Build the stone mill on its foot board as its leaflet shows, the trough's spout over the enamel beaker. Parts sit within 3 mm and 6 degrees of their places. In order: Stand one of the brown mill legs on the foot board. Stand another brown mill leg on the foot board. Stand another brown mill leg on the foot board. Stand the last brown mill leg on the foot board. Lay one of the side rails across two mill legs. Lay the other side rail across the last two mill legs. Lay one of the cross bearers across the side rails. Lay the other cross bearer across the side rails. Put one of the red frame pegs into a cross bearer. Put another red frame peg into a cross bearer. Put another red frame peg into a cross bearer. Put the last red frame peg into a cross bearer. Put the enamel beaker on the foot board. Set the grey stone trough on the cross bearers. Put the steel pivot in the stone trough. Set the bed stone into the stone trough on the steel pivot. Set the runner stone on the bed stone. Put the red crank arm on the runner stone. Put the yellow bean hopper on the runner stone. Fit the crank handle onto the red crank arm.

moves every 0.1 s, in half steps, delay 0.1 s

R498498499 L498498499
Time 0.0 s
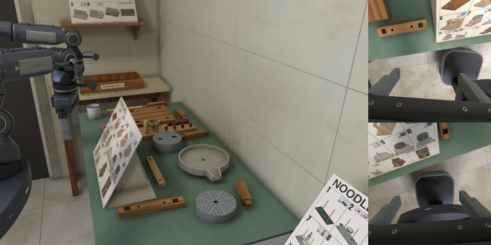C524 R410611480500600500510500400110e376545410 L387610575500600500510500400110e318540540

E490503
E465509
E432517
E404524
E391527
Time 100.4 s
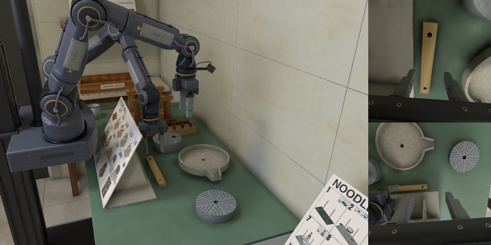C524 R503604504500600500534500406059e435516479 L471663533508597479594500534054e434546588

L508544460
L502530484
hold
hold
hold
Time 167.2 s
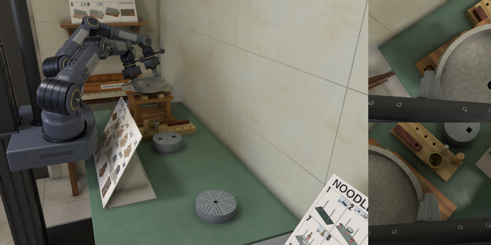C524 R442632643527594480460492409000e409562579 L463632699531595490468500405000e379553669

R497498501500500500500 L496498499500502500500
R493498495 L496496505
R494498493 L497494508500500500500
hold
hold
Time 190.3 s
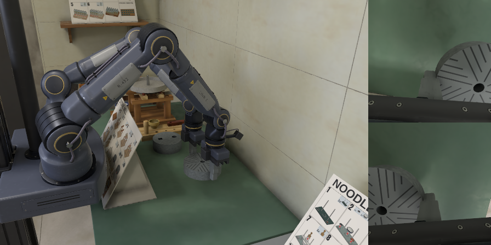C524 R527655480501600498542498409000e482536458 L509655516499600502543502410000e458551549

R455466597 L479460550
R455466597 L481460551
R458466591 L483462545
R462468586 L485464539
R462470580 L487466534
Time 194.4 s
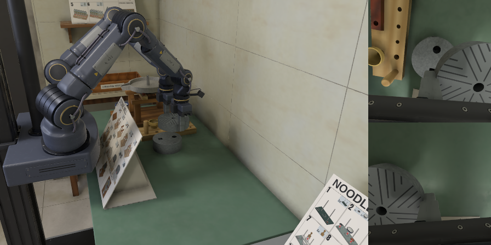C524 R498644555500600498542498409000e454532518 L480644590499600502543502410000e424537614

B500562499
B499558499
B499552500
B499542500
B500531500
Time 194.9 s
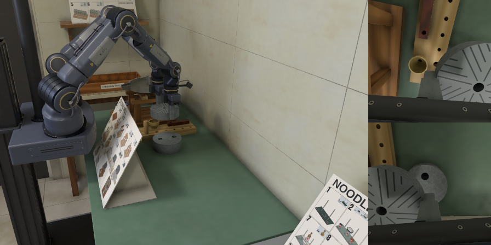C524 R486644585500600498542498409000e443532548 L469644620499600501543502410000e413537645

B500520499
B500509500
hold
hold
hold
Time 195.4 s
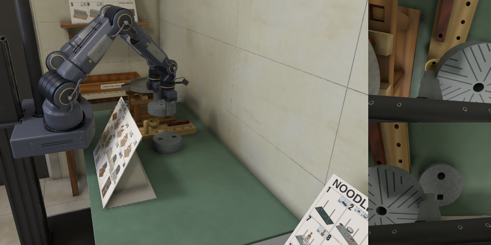C524 R483644593500600498542498409000e439532556 L466644629499600501543502410000e409537653

hold
hold
hold
hold
R483472530 L509470480
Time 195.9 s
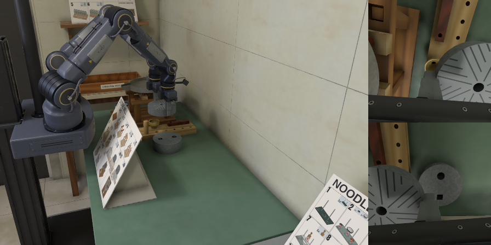C524 R483644593500600498542498409000e439532557 L466644629499600501543502410000e409537653

R480454537 L507452486
R478436543 L505434491
R474430548 L502428494
R471424557 L500424506
R466422569 L495420515
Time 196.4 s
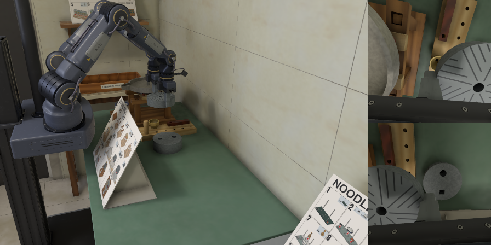C524 R482632598500600497542498409000e436528556 L464633633498600502543502410000e404533655

R463428578 L490426526
R460434587506496500500 L487432536497498497500
R457442595 L485440541
R454448596 L484448545
R454456598 L483456547
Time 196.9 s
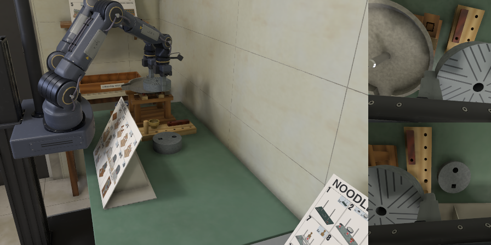C524 R476618613500600497543498410000e430526559 L459618648499600502544502410000e390525658

R451462599 L480462548e463494519
R450464603 L479464552
R450466603 L479468552
R450468601 L482470551
R451468599506498500500 L482470549
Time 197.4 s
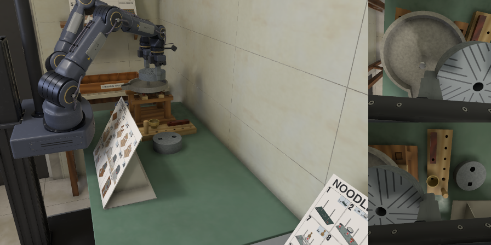C524 R469611634500600497543497410000e426531571 L451611669499600502544502410000e379523663

R450470597 L483470547
R451472593 L485474541497500497500
R455478582 L488480532
R460486569 L493488519
R467502550 L502506501
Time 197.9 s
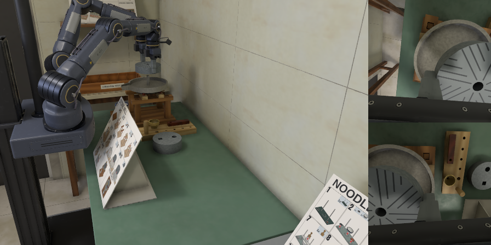C524 R462608652501600497544497410000e423544584 L444607687499600502544502410000e373522665

R473514533 L507518486
R477510523 L511512474
L513498471
hold
R479486518
hold
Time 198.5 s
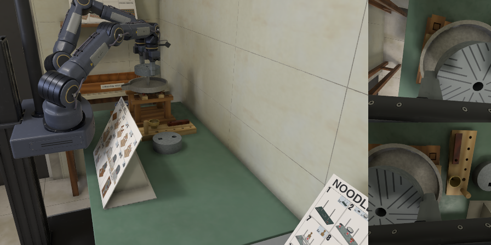C524 R461612655501600497544497410000e423549587 L442611690499600502544502410000e373523667

R480486514504498499500 L517494466493502495500
R481486510503498497500 L518496462492502493500
R481488512503500499500 L516496463
L514494467
R479492518 L515496469
R481494518 L515496469
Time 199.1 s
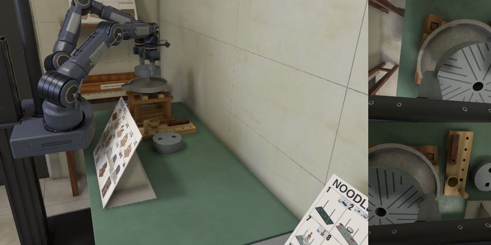C524 R461612654503600495544495410000e422548587 L443612689501600500544500410000e372524667

R479498518 L514500469
R479502518 L514504469
R479506518 L515510469
R481510518 L515514469
R480514520 L515518471
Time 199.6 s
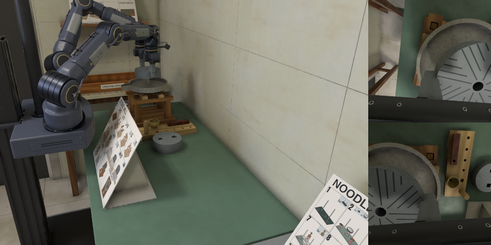C524 R461615654503600495544495410000e423548587 L443615689501600500544500410000e373524668

R478518520 L513520471
R479520518 L514522469
R479520518 L514524469
R480518520 L515520471e510514512
R480514520 L515516471
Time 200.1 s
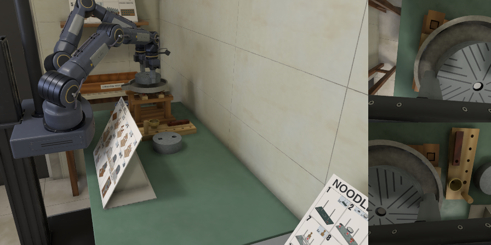C524 R461623654503600495544494410000e423550588 L443624689501600500544500410000e376527670

R478508520 L515512471
R479504518 L514508469
R479502518 L513504471
R480500520 L515502471
L515498471495500496500
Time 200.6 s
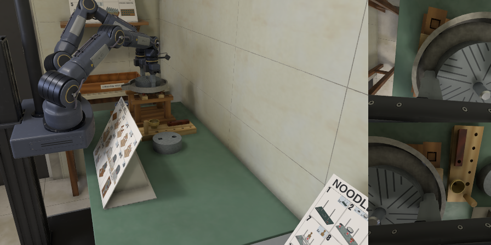C524 R461629654503600495544495410000e423551588 L443629689501600500544500410000e377529672

hold
hold
R486496514504500501500 L508500484497500497500
R491498507502500501500 L502500494499500497500
R495498502500500500500 L499500504
R499498497 L494498511500500500500
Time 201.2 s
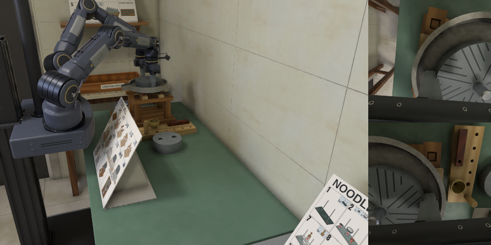C524 R461629654503600496544495410000e424552589 L443629689501600500544500410000e377529672

R499498496 L492498510
R499498496500500500500
hold
hold
hold
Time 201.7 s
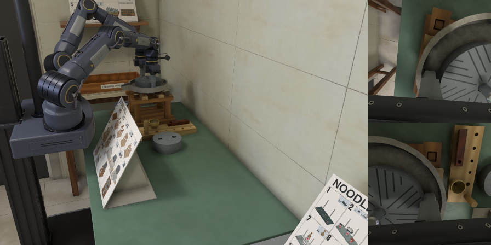C524 R461629654503600495544495410000e424552589 L442629691501600500544500410000e377530673

R499498496
R498498493 L499496496
R498496493 L500496494
R499496496
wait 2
R498468495 L499464497
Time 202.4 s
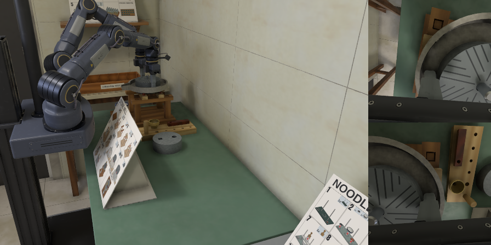C524 R461629653503600495544495410000e424551588 L442629690501600500544500410000e377529672

R500440489500502500500 L499430496501502498500
R504450461501508496500 L505410485499508496500
R510484427501516492500 L515408469499514496500
R513516407502522490500 L532432441500516494500
R515532406502526490500 L545464418501518492500
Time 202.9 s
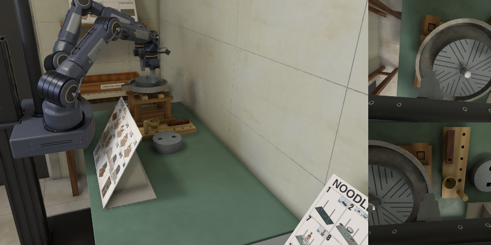C524 R462621645505600496538494408000e422540582 L444612688503600500539499408000e372524668

R515540407502526490500 L551484408501520492500
R513542405502526490500 L552490404500520494500
R511540404502526490500 L552494404501518492500e532508493
R513540405502526490500 L553496402501518492500
R513540405502524488500 L552498404499520491500
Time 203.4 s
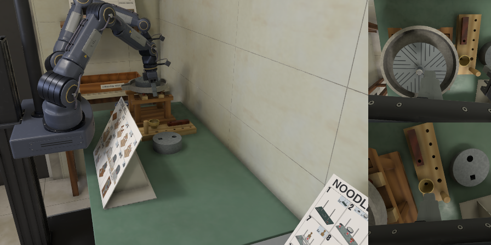C524 R466631621513599495515493401000e419528572 L457607664510599499522497403000e377522663

R514542403500526487500 L555498401499520491500
R513540407502526490500 L552498404501518492500
R513540405502526490500 L552500404501520492500
R513540405502524490500 L551504406501520492500
R513540407502524490500 L551514408499518491500
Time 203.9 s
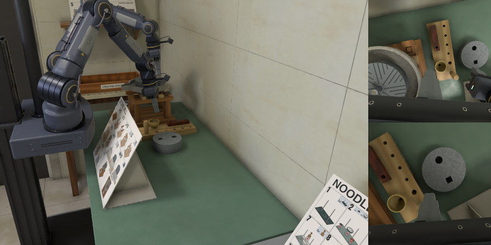C524 R470643595522597493490495401000e418525569 L471607639517599497504496400000e389525658

R514540403500526487500 L547534411499518491500
R513540405500526487500 L543554422501520492500e561536484
R511540412502524490500 L535572434501520492500
R511542423501522492500 L528584446499518491500
R507548445500516494500 L523594453499520491500
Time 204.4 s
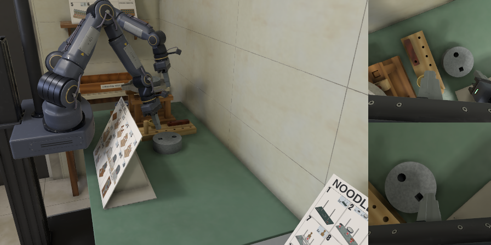C524 R474654571529595488468498405000e420529571 L484618617523597494486497401000e405532653

R502548471501510496500 L520596463501520492500
R499530491501504498500 L518596468501518492500
L516596468499518491500
R497500501 L514592469499518491500
L512590472501518492500e541560487
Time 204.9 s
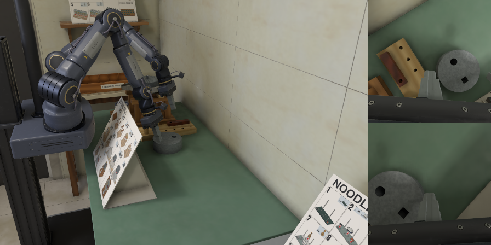C524 R475663564531594486460500408000e425536576 L490644607528595489469498405000e418545648

L509578482500512494500e533554491
R498498499 L503564491499506496500e524542492
L501534498
L498510499
hold
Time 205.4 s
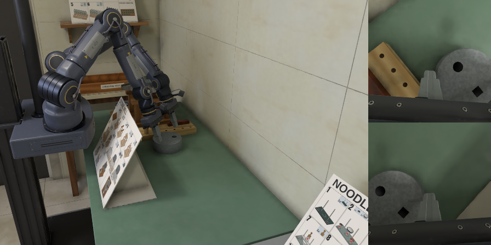C524 R475663564531594486460500408000e425536576 L492663603531594486460500408000e425556646

hold
hold
hold
R499500502 L497498501
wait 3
R496518499 L498518499
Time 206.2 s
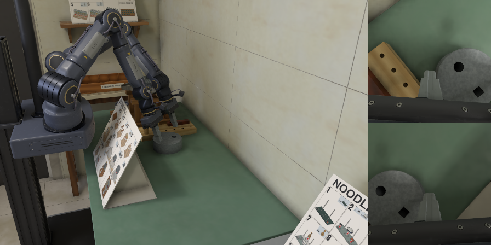C524 R475663564531594486460500408000e425536576 L492663603532594486460500408000e425556646

R496538499 L496536499
R499546497 L496546499
R499542497 L499542497
R496530499 L499530497
R497516501 L499516497
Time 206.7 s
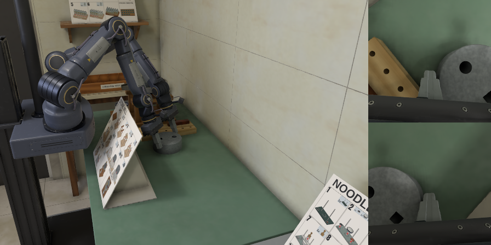C524 R474673564531594486460499408000e429544580 L492673603531594486460500408000e428561644

R504504508 L495504492
R505500515 L491500484
R506498519 L489498479
R507500522 L489498479
R508500524
